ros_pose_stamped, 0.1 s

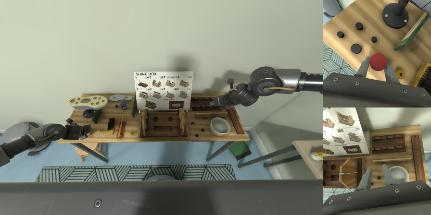R 538 -314 1045, 49 9 -87, 17 -99 0, 30. L 465 504 833, 42 24 -87, 50 -87 0, 39. Base. Camera 124 -1 1564, 60 -1 -80, -1 -100 0
right_pose: {position: {x: 0.5380, y: -0.3136, z: 1.0446}, orientation: {x: -0.963, y: -0.083, z: -0.256, w: 0.023}}
right_gripper: {position: 0.0297}
left_pose: {position: {x: 0.4655, y: 0.5038, z: 0.8332}, orientation: {x: -0.935, y: -0.251, z: -0.242, w: 0.064}}
left_gripper: {position: 0.0394}
base: {forward: 0.0000, left: 0.0000, turn_left: 0.000}

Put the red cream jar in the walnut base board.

left_pose: {position: {x: 0.4656, y: 0.5036, z: 0.8344}, orientation: {x: -0.935, y: -0.251, z: -0.243, w: 0.064}}
left_gripper: {position: 0.0334}
base: {forward: 0.0001, left: 0.0000, turn_left: 0.000}
